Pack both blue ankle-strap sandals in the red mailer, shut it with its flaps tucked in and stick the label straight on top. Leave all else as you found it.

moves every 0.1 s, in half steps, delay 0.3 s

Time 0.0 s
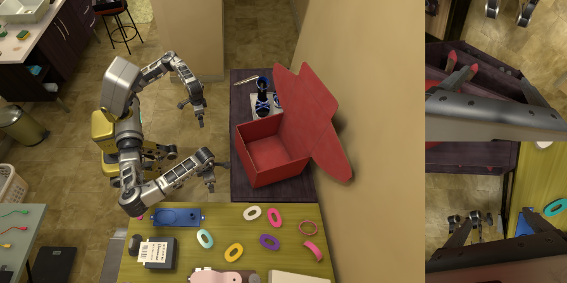C558 R484746351500600500524500403110e424692310 L471743438500600500476500597110e436700500

hold
R500498500 L500498500
R500490500e500490500 L500490500e500490500
R500480500e500478500 L500480500e500478500
R500470500e500468500 L500470500e500468500
R500462500e500462500 L500462500e500462500
R500452500e500456500 L500452500e500456498
R500446500e498452502 L500444500e500452498
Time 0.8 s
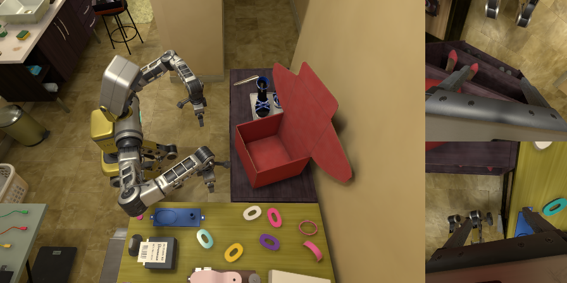C558 R484744351500600500524500403110e424690310 L471741438500600500476500597110e436698500

R500450500e500454502 L500450500e500456498
R500458500e500458500 L500458500e500458500
R500460500e500460500 L500462500e500458500
R500460500e500460500 L500460500e500458500
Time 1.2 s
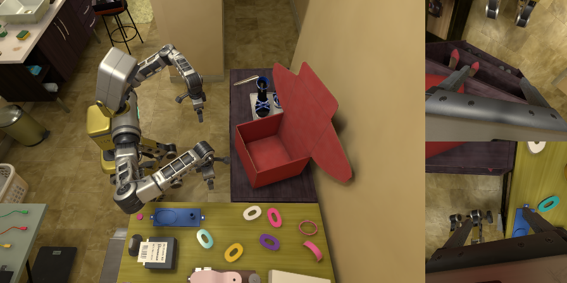C558 R484734351500600500524500403110e424681310 L471731438500600500476500597110e436689500

R500460500e500460500 L500460500e500460500
R500458500e500460500 L500458500e500460500
R500460500e500460500 L500460500e500460500
R500462500e500460500 L500462500e500460500
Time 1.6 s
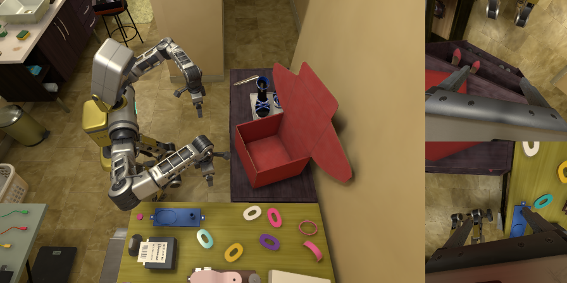C558 R483724351500600500524500403110e424672310 L471722438500600500476500597110e436680500

R500464500e500460500 L500464500e500462500
R500460500e500460500 L500460500e500460500
R500460500e500460500 L500460500e500460500
R500458500e500460500 L500458500e500460500
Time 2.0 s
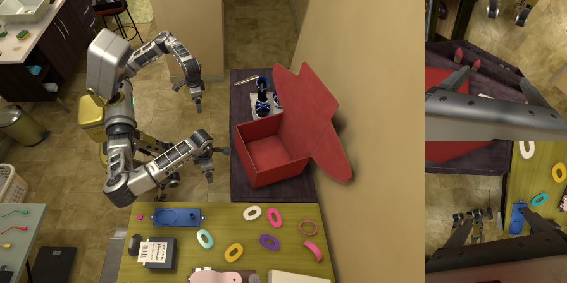C558 R483716351500600500524500403110e424663310 L471713438500600500476500597110e436671500

R500462500e500462500 L500462500e500462500
R500462500e500462500 L500462500e500462500
R500462500e500462500 L500462500e500462500
R500462500e500462500 L500462498e500462500
